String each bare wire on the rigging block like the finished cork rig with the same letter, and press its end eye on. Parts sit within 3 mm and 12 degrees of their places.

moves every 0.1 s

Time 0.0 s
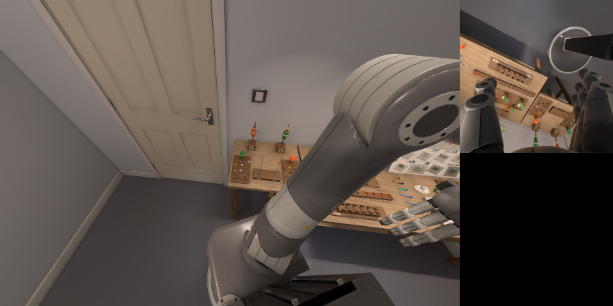C550 R645626282499600500404499471152t500408676i530590678m500590678r470590678e551529291

hold
Ri500503499r500503499
Ri500513494r500513494
Ri500520490r500520490
Ri500528482r500528482
Ri500522485r500522485
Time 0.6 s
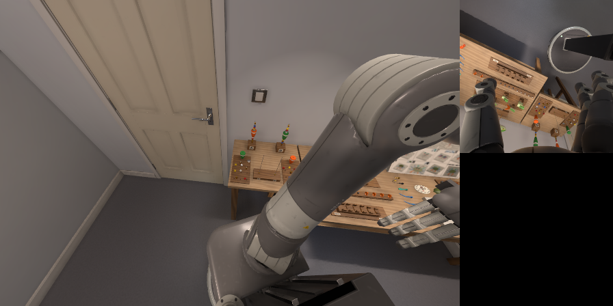C550 R645626282499600500404499471152t500408676i530609669m500590678r470609669e551529291

Ri500515489r500515489
Ri500507494r500507494
hold
Ri500502498r500502498
R497503503i500504496r500504496
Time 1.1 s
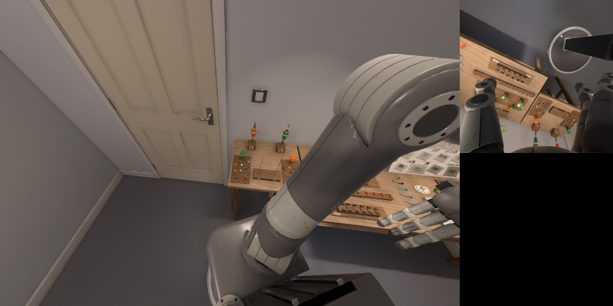C550 R645626282499600500404499471152t500407676i530621660m500590678r470621660e551529291

R491507508501500500500
R485511514502501500500
R479515520502502501500
R475518523502501501500i500503497r500503497
R473520524502501500500
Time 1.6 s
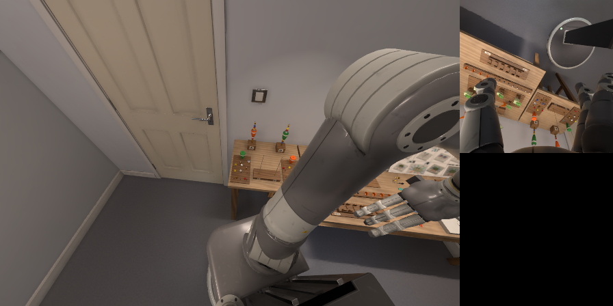C550 R635634292499600503404500473152t500407676i530622660m500590678r470622660e545527287

R473520522503502500500
R473520521503501501500i500503497r500503497
R473520521503501501500
R472519521502501501500
R472519520502501501500
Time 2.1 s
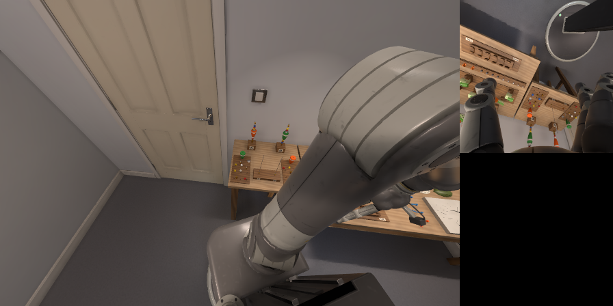C550 R620645304498600507403500475152t500407676i530621661m500590678r470621661e539525279

R474520521503501501500i500503497r500503497
R475522522503502501500
R474522521503502500500
R473520521503501500500i500503497r500503497
R473519521503501501500
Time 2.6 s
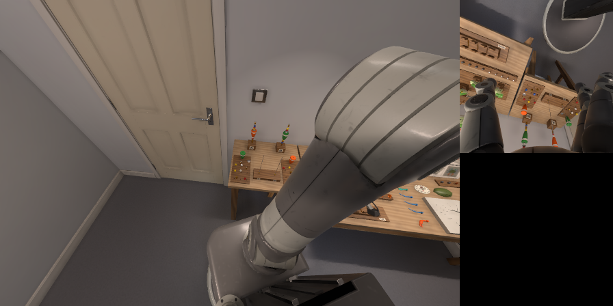C550 R605657316497599512402500478152t500407676i530619662m500590678r470619662e538524278

R474520522503501501500i500503497r500503497
R475521522503501501500i500503497r500503497
R474520521503501501500i500503497r500503497
R473520522503501500500i500503497r500503497
R473520522503501500500i500504496r500504496
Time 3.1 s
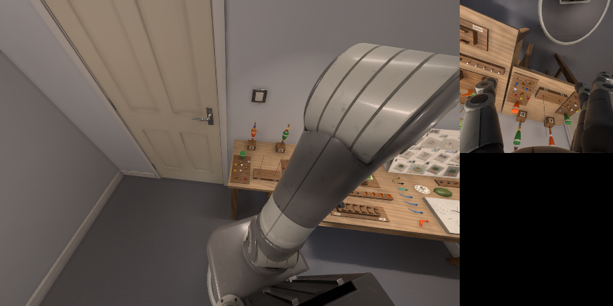C550 R591669328497599517402500481152t500407676i530616665m500590678r470616665e537525284

R474521521503501501500
R474520521503501501500i500506495r500506495
R474519522503501501500
R474519522503501501500
R474520522503501500500i500505496r500505496
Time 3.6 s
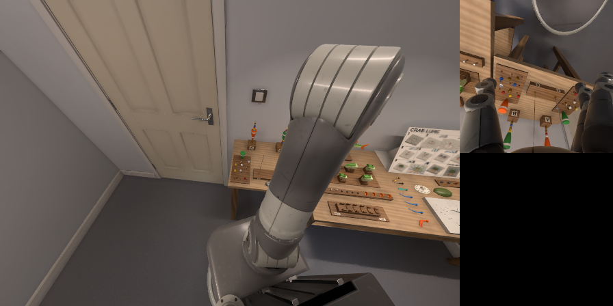C550 R576680340496598520401500483152t500407676i530618663m500590678r470618663e535528296

R474519523503501500500i500505496r500505496
R473518522504501501500i500505496r500505496
R477516519i500505496r500505496
R483513515502501501500
R490507510
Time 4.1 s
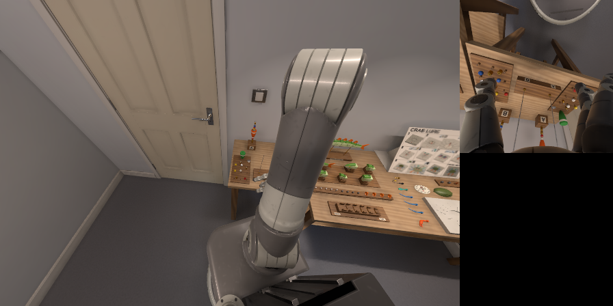C550 R564689350496597524401499486152t500407676i530623658m500590678r470623658e535532307

R496502504
Ri500502498r500502498
R500500500501500500500
hold
Rr500503497
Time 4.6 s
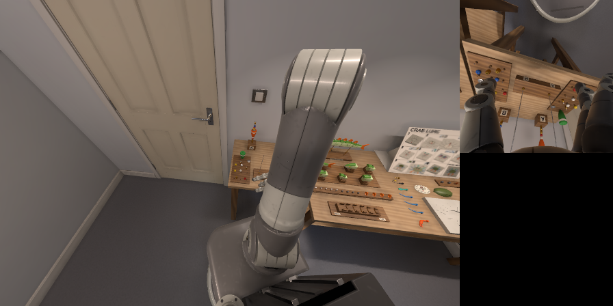C550 R564689350496597525401500486152t500407676i530623659m500590678r470623659e535532308

R501499500i500503497
R500494500
R498486501499500500500
R497484501498500500500
R498487501
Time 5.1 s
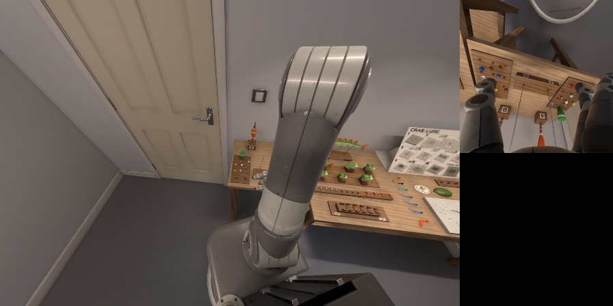C550 R563684351496597524401499486152t500407676i530622659m500590678r470623659e533530303

R499491501e486498495
R499493500498500500500e481500501
R498493500e478501503
R498492501e475502504
R499491501499501500500e474502503
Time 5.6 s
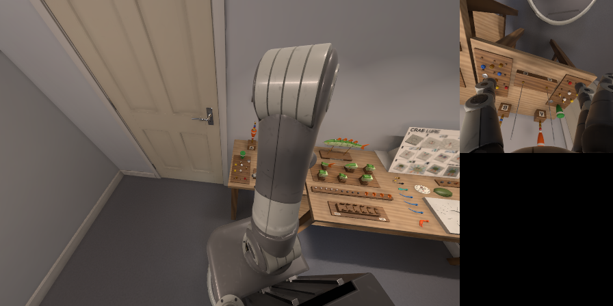C550 R562679351496597522401499486152t500407676i530622659m500590678r470623659e522530302

R499491501e476503503
R499492501499500499500e477504502
R498490502e475504501
R497485502499500500500e469506500
R497481501499500500500e465508499
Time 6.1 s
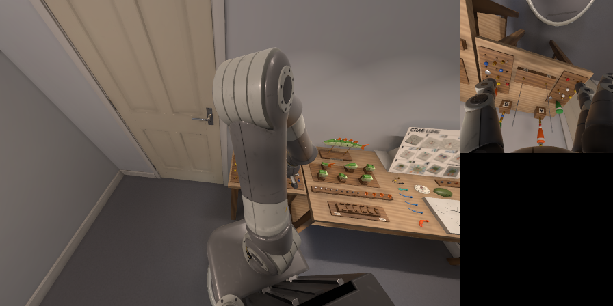C550 R561672351496598520401499487152t500407676i530622659m500590678r470623659e508532303

R497480501498500500500e464509498
R496477502e463511497
R495469504e460512493
R492466508501500500500e460514494
R488471516503500500500e462518500
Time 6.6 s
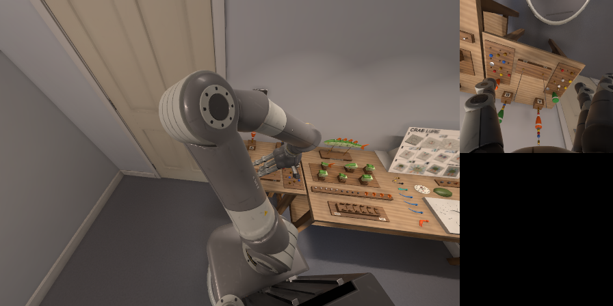C550 R559658353497598520401500487152t500407676i530622659m500590678r470622659e487538300

R486478524504500501500e466522507
R485482530505500501500e470525511
R486486532506500501500e473526515
R486494533507500501500e475529519
R486501535507501502500e477533522
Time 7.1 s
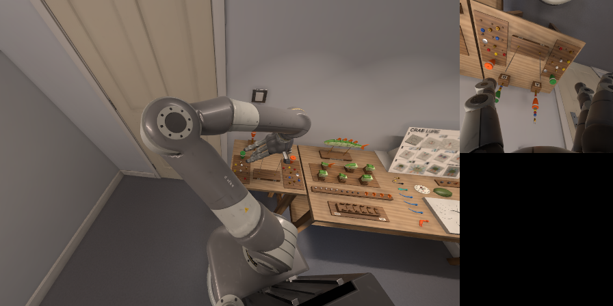C550 R550649371496595531401500487152t500407676i530622659m500590678r470622659e470552306

R485506536507501502500e482529519
R484508536507500501500
R485508535508500501500
R486508535508501501500
R485509535507501501500
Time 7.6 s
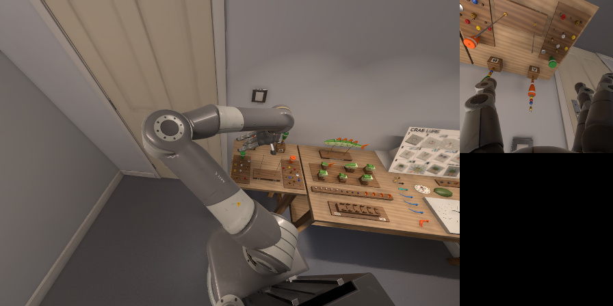C550 R541652391495590543401500489152t500407676i530622659m500590678r470622659e462565313

R485509535507501501500
R486508535508501501500
R487508535508501501500
R486509535507501501500
R487509532506501501500
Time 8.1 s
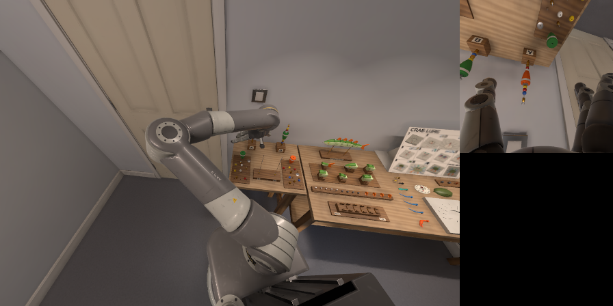C550 R533656411494584553401499490152t500407676i530622659m500590678r470622659e458575318

R490508524505500500500
R495506515504500500500
R499503507
hold
hold
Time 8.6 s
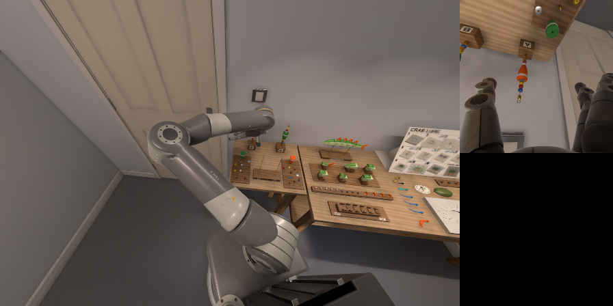C550 R530658417494582557401500490152t500407676i530622659m500590678r470622659e457579320

hold
hold
R498500496499497499500t500507500i500502498m500493500r500502498
R496500492496494499500t500512500m500488500
R493500488494490498500t500511500m500489500
R491500486492487497500t500510499i500503497m500490499
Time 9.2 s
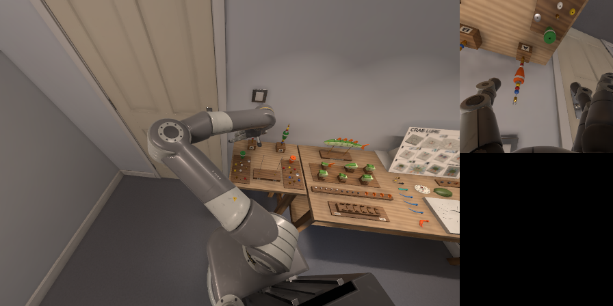C550 R529658413491585552402501481138t500418677i530621660m500579679r470622660e458575319

R489500484491486497500t500508499m500489499
R489499484491486497500t500507500m500489500
R490500484491486497500t500506500m500488500
R490500484491486496500t500507500m500487500
R490500484491486496500t500507500m500488500
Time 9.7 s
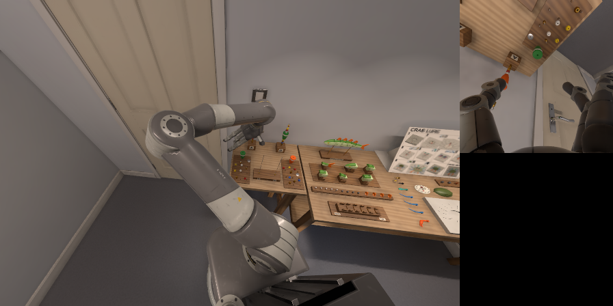C550 R523659404485593535411503455111t500428676i530621660m500562678r470621660e462567316

R489500483490487497500t500508499m500488500
R490502483491486497500t500508499m500488500
R490504483492486496500t500509500m500488500
R491507483494485496500t500509500m500488500
R492509483495485496500t500510500m500488500
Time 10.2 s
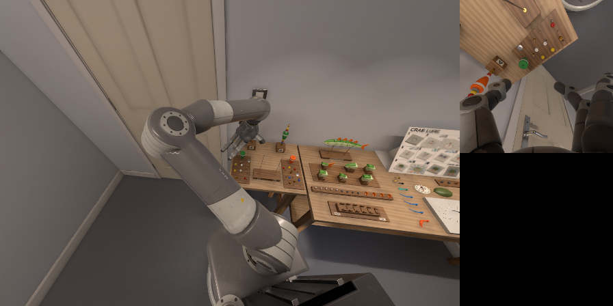C550 R517660394486598517426501433082t500439676i530621660m500544678r470621660e464563313

R494511483496485495500t500510500m500488500
R494511483497484495500t500510500m500488500
R494511483497484495500t500512500m500488500
R495511483497485495500t500512500m500489500
R495512483497485495500t500512500m500495500
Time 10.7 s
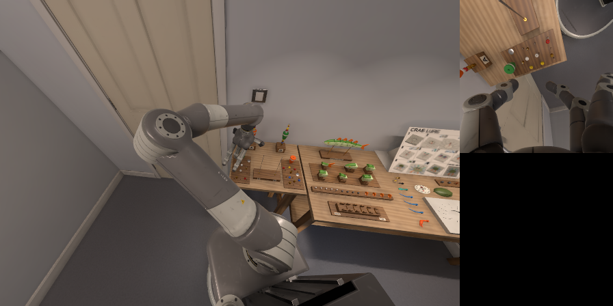C550 R514666385491599508450502414050t500454676i530621660m500527678r470621660e462562308

R495512483496484495500t500512500m500496500
R495511483496484495500t500512500
R495512484497485496500t500512500m500498500
R496517485498487496500
R496523486498488497500t500507498i500502498m500488496r500502498
